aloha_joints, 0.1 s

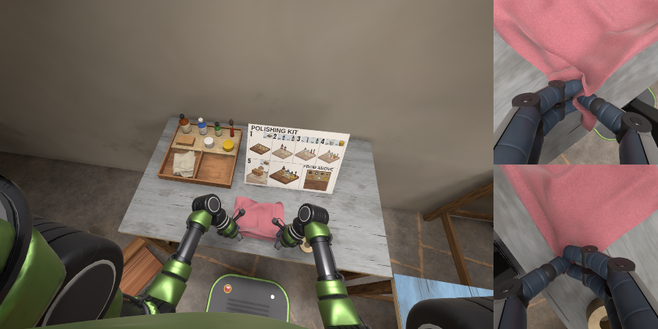R joints -11 -12 95 31 -103 33, 349 -90 52, 20 19 -96, 89 -45 9, 0, tips 0 -15 143, 12 -4 143, -12 -5 144. L joints -7 -15 96 40 -97 46, 344 94 52, 19 -19 -96, -70 -72 1, 0, tips 0 10 144, 12 -2 146, -12 -1 146. Torso joints 786. Base. Camera 99 11 977, 52 8 -85, 16 -99 0
[-0.123, -0.260, 1.678, 0.700, -1.684, 0.808, 0.00, 0.000, 0.010, 0.144, 0.012, -0.002, 0.146, -0.012, -0.001, 0.146, -0.194, -0.212, 1.658, 0.546, -1.802, 0.581, 0.00, 0.000, -0.015, 0.143, 0.012, -0.004, 0.143, -0.012, -0.005, 0.144, 0.786, 0.000, 0.000, 0.000]

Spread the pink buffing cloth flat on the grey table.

[-0.130, -0.278, 1.623, 0.698, -1.626, 0.771, 0.00, 0.000, -0.021, 0.124, 0.012, 0.022, 0.131, -0.012, 0.025, 0.130, -0.204, -0.228, 1.603, 0.544, -1.743, 0.561, 0.00, 0.000, 0.011, 0.128, 0.012, -0.021, 0.131, -0.012, -0.024, 0.130, 0.786, 0.000, 0.000, 0.000]
